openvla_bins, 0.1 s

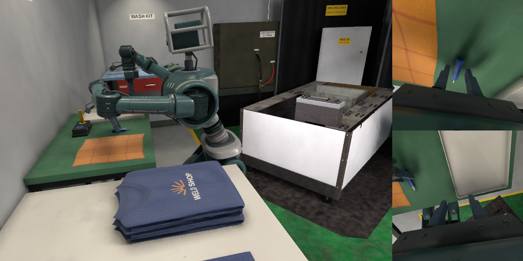R -339 -201 1386, 4 92 38, -19 -37 91, 50. L -376 -14 1257, 31 86 41, -21 -36 91, 36. Base. Camera 455, -4 -93 -36

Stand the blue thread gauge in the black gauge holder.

128 128 128 128 128 128 117 126 128 128 130 133 116 83 128 128 128
